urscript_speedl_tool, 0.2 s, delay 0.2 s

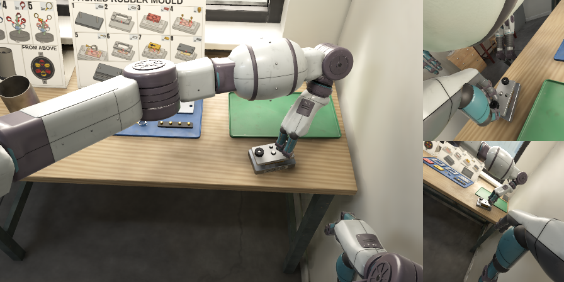R 253 740 264, 0 100 0, 10 0 100, 119, tips 21 -14 152, 30 130 154, 6 130 155. L 223 848 639, 0 100 1, 50 -1 87, 18, tips 22 -38 153, 33 -77 154, 9 -76 154. Base. Camera 916, 1 79 61, 100 -1 0

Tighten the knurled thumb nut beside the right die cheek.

speedl(in_tool([0.000, 0.000, 0.000, 0.00, 0.00, 0.00]), a=5) # right
rq_move(0) # right
set_thumb([0.000, 0.000, 0.000]) # right
set_index([0.000, 0.000, 0.000]) # right
set_middle([0.000, 0.000, 0.000]) # right
speedl(in_tool([0.000, 0.000, 0.000, 0.00, 0.00, 0.00]), a=5) # left
rq_move(202) # left
set_thumb([0.000, 0.016, 0.002]) # left
set_index([0.000, -0.014, 0.000]) # left
set_middle([0.000, -0.014, 0.000]) # left
set_base([0.000, 0.000, 0.00])
